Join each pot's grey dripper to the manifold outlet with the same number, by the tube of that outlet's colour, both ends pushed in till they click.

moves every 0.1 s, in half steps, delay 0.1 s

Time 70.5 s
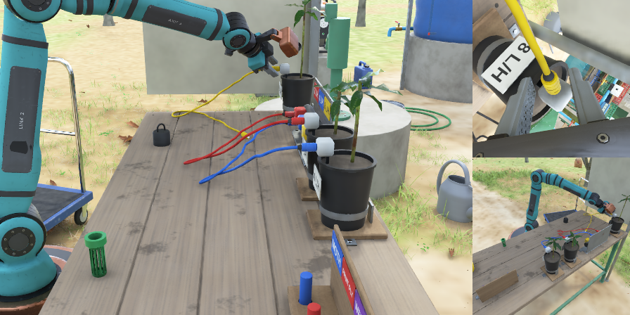C520 R529579670557559558500430571036

R457472470499502501500
R442464448492512501500
R440470436483524504500
R451486432476534506500
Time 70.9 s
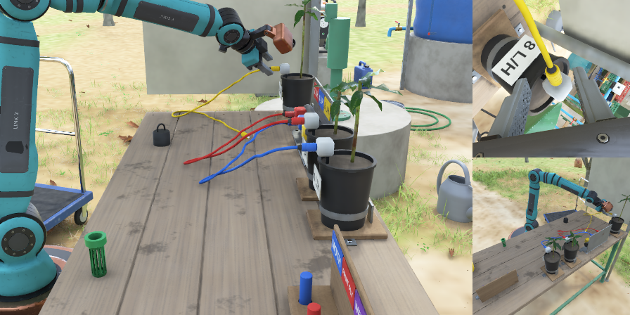C520 R523576666558560555502431573045

R463500433472540507500
R474512436469544507500
R479520439469546510500
R481526443469546510500
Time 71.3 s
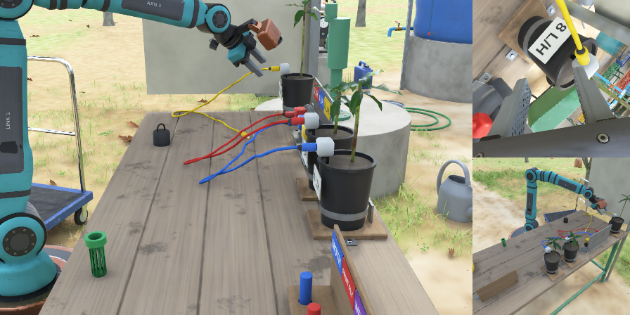C520 R518576656564569533520443580045

R481532446470546513500
R479536452470546516500
R475538456473546519500
R469540459474546520500
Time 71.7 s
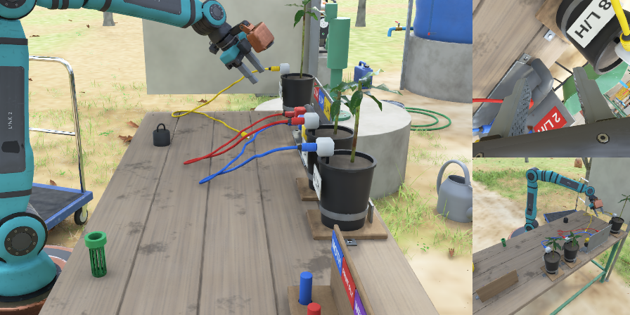C520 R515582648564577506543458580045

R467540462474546523500
R464540462476546524500
R462538464477546525500
R460538464479546527500
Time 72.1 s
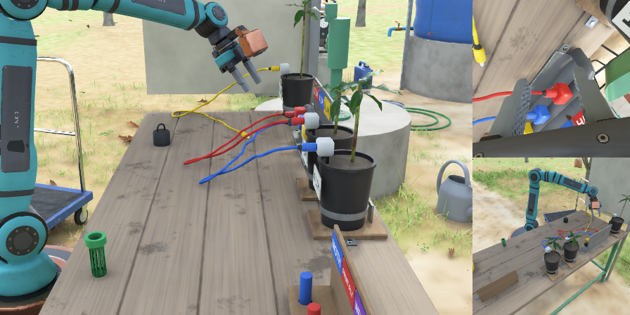C520 R510588642553583481566474571045

R458538463480546528500
R456546459483546528500
R455556452485544529500
R464566450490532523500
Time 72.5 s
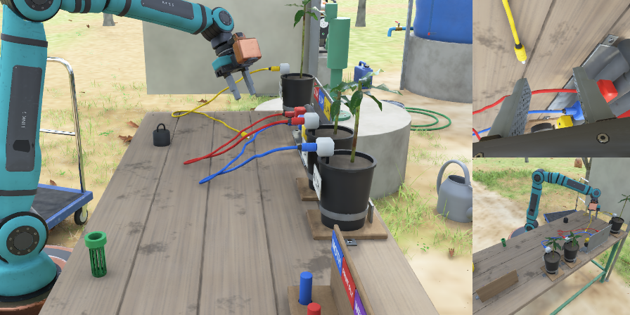C520 R504594636534586462584490554045

R477568450494520516500
R488554462
hold
hold
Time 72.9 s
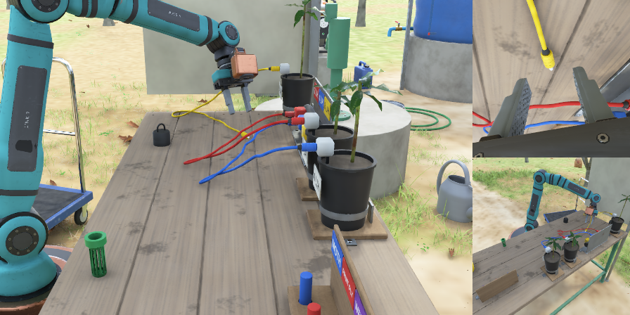C520 R500604629522587456590499544045

hold
hold
hold
R504512490500502500487
R506530481
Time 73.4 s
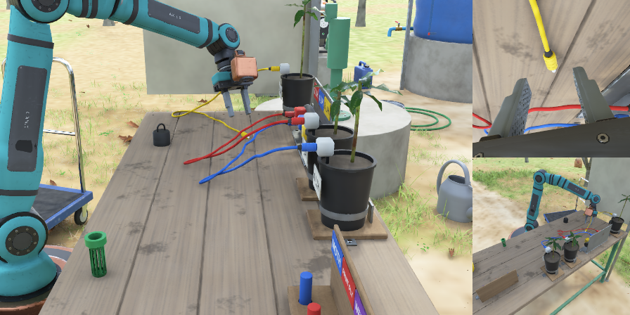C520 R500605629522587456590500544045

R512548471
R514560467
R513560464
R512554468499500499500
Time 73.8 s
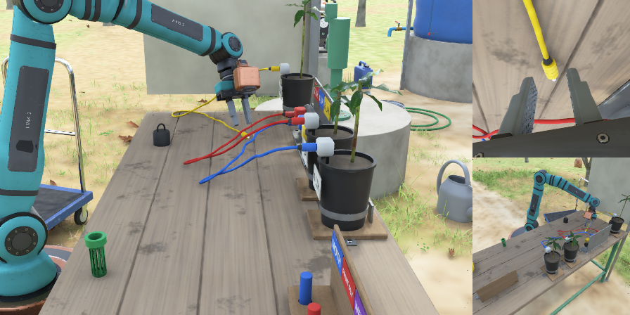C520 R502613625522587456590500543032

R507536477
hold
R501506496500500500500
R499500499500500500468
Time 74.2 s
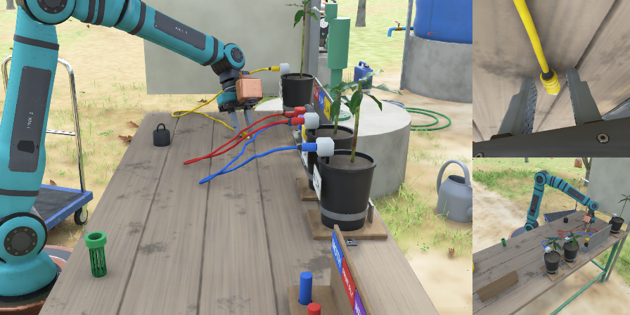C520 R504619621522587455590500543032

R499498499
hold
hold
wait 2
R494468498
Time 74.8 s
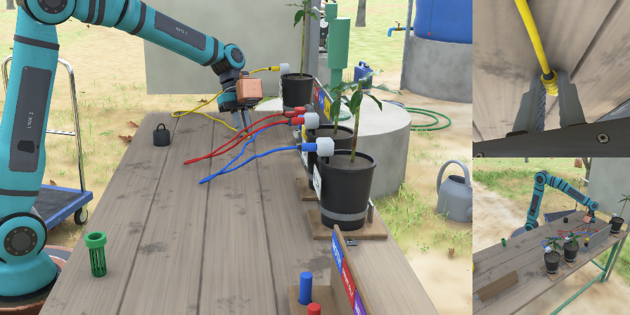C520 R504619621522587455590500543014

R491438495
R482412490
R479408484
R482430487
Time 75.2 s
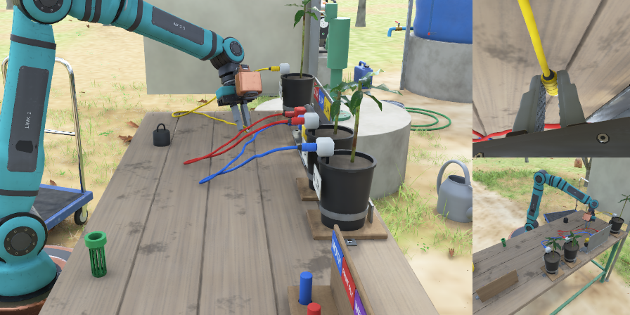C520 R503612621522587455590500543014

hold
hold
hold
hold
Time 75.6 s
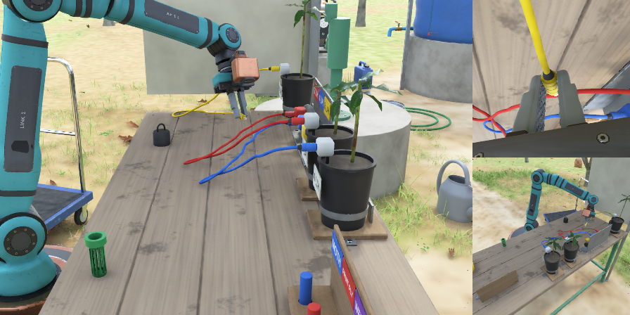C520 R501604620522587455590500543014

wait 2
R495472485500492500500
R494446468500482500500
R502422443500464500500
R515414425501450499500
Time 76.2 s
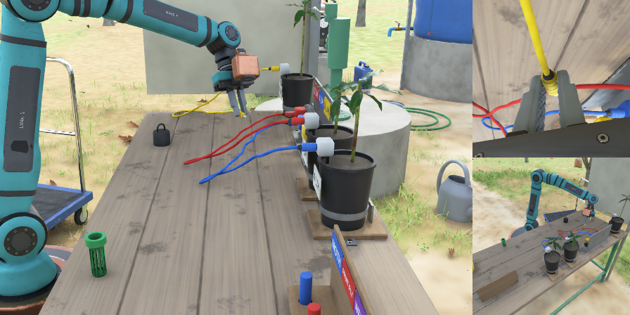C520 R501601618523587455589500546014

R533420414501438499500
R546430409501430499500
R555442407500428497500
R562452406500426497500
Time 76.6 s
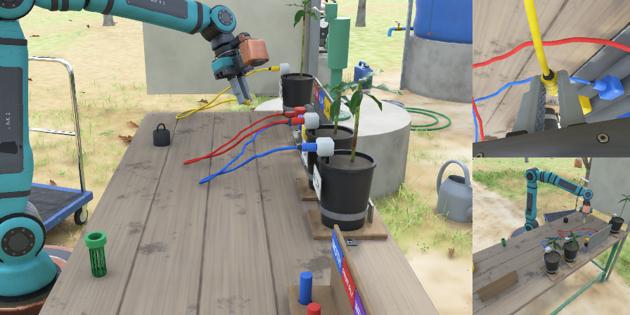C520 R504589606534587465571500570014

R567464404500426497500
R565474403500426497500
R561498401500426497500
R551524406500430497500
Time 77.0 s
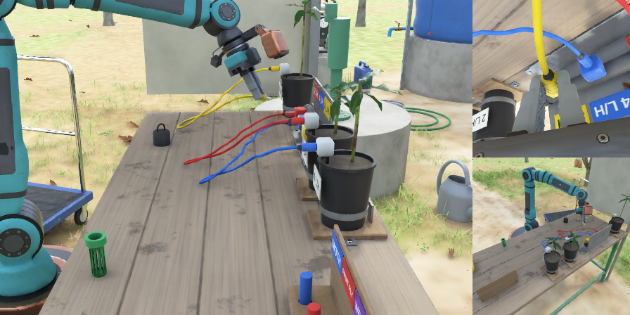C520 R515583592545587481538500592014

R533564427500442497500
R516594455500456497500
R519600482
R528588498
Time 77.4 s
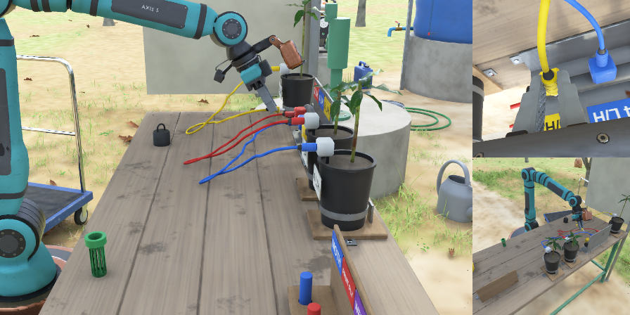C520 R521591580550587498505499600014

R529556504500494500500
hold
R504508501
R499500499500500500500
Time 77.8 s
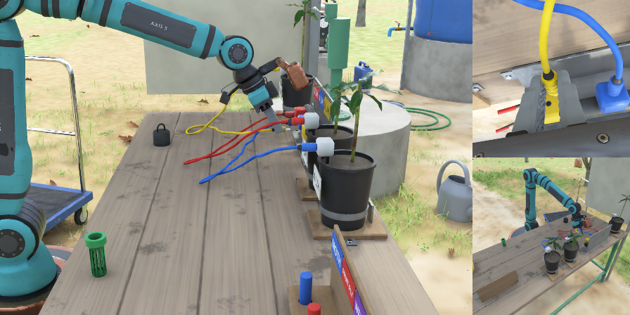C520 R525602580550586501499500600014

hold
hold
R511498488
R521498479
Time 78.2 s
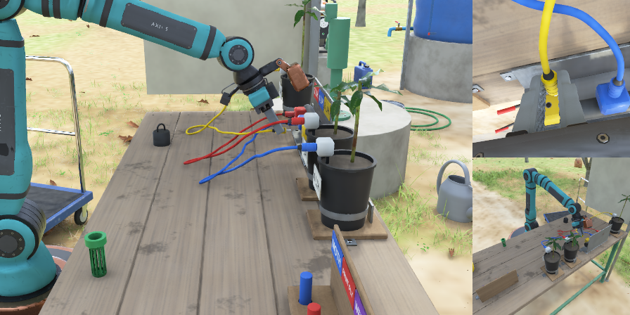C520 R525602580550586501499500600014

R531498477
R532498483
R529496491500500500500
R525496496
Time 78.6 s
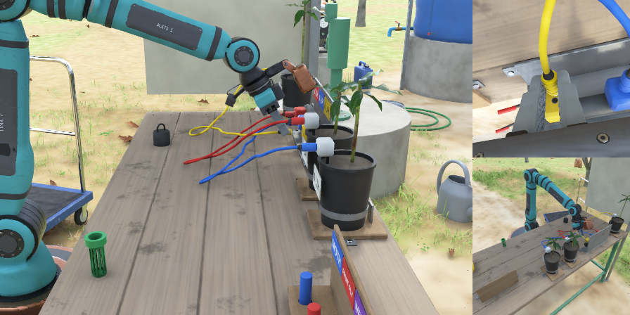C520 R529603577550587501499500600014

R524498497
R523498499
R517498499
hold
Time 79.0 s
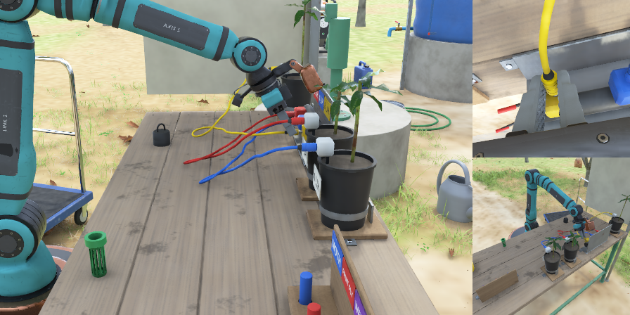C520 R533602576550587500500500600014

hold
hold
R513500501501500496500
R520502499500500494500
R527504500499500492500
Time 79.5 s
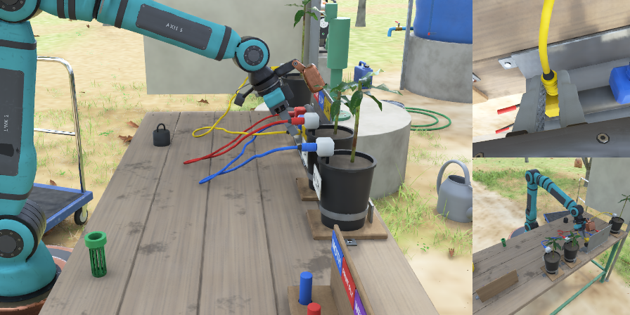C520 R534602576549587500500500600014

R530504500
R525504498501500493500
hold
hold
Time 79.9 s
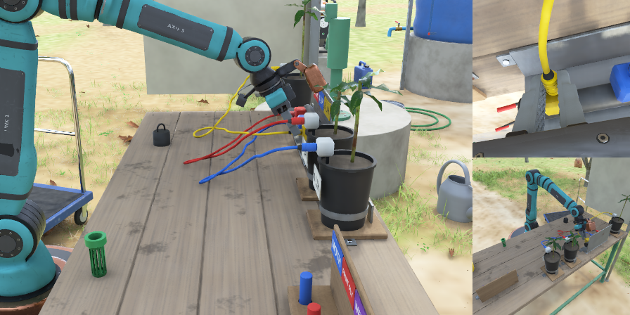C520 R536602576550587500500500600014

R521504500
R513502501500500494500
R503500500499500499500
R497498500500500500500
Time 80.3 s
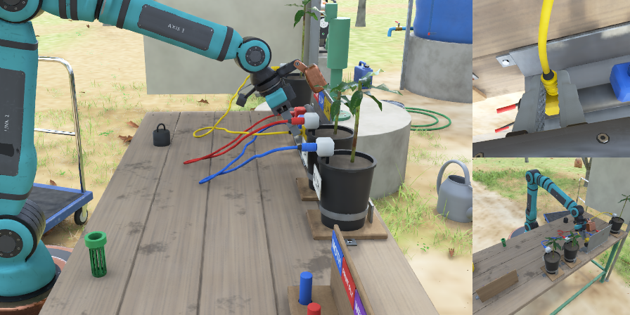C520 R536602576550587500500500600014

R494498500
R494498500500500500500
hold
hold
hold
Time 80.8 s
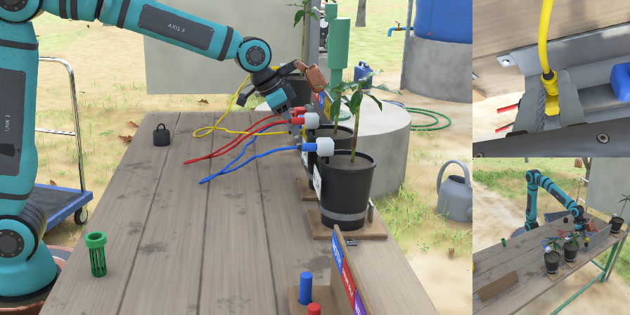C520 R536602576550587500500500600014

R499498499500500500522
hold
R501498499
hold
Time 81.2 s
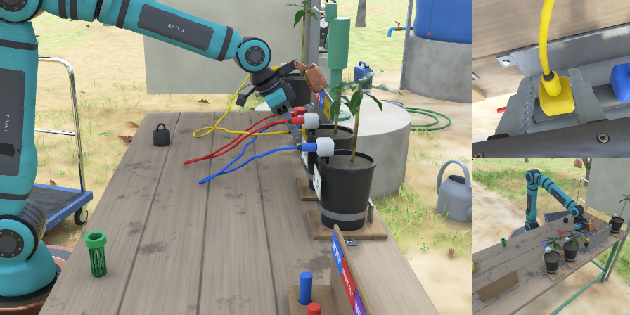C520 R535603576550587500500500600036

hold
hold
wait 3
R479478500
R460456500
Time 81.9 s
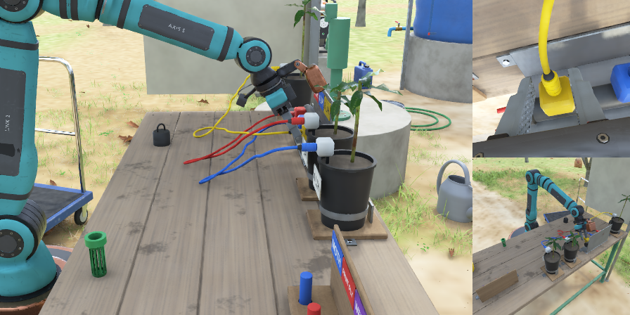C520 R536603576550587500500500600036

R431430500
R409412500500500500524
R395406501
R388404500
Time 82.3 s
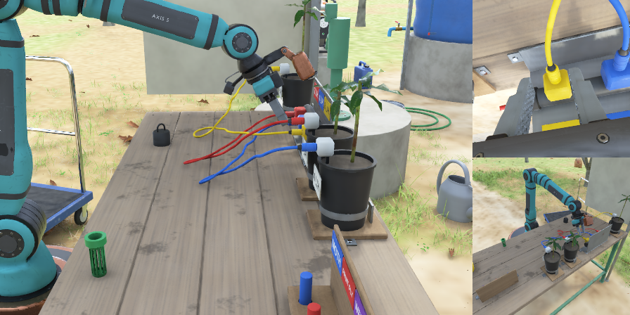C520 R526593576550587500500500600049

R385404500
R387406501
R398416500
R416432501
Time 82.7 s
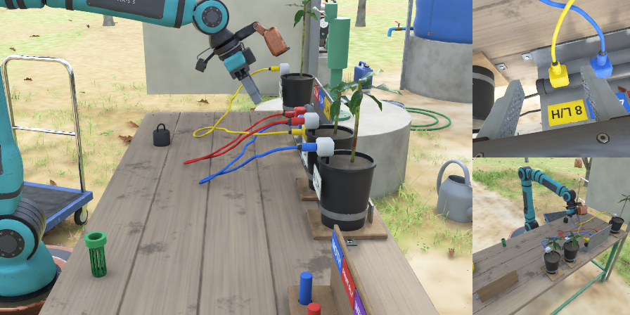C520 R508578576550587500500500600060

R445454499
hold
hold
hold
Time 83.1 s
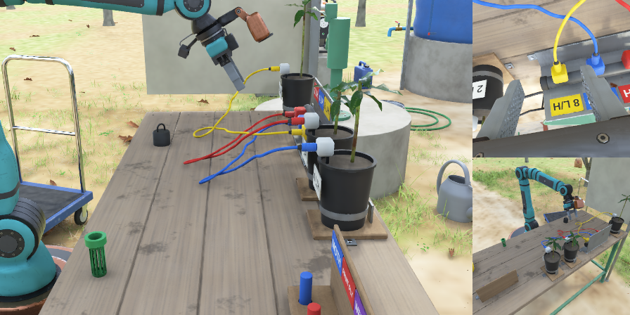C520 R500571576550587500500500600060

hold
hold
hold
R497498500
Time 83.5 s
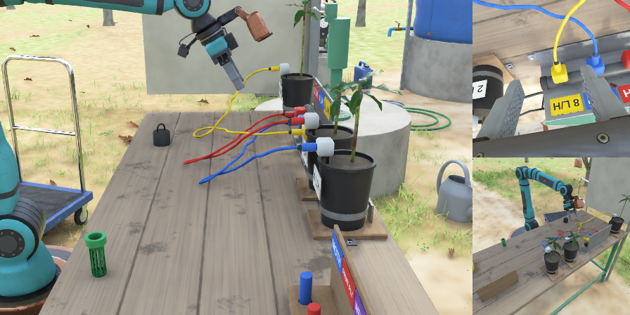C520 R500571576550587500500500600060

hold
hold
hold
hold
